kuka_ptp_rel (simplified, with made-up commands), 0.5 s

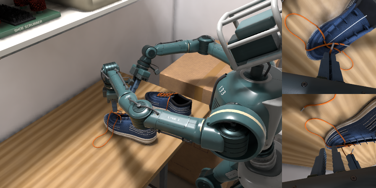R joints 85 41 -84 86 99 -61 -13, 574 -114 145, 23 51 -83, -82 56 11, 14. L joints 85 1 -75 44 76 -97 69, 593 29 125, -1 1 -100, -45 89 1, 2. Torso joints 372. Base. Camera 24 884 919, 37 -73 -57, -90 -43 -3

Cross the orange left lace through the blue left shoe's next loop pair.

R: PTP_REL {A1 -1.78, A2 0.01, A3 2.09, A4 -2.70, A5 4.66, A6 -1.47, A7 -10.85}
L: PTP_REL {A1 -0.06, A2 -0.20, A3 -1.82, A4 0.38, A5 1.24, A6 1.23, A7 1.36}
L: GRIP(0.5)
SET_torso({t1 1.2})
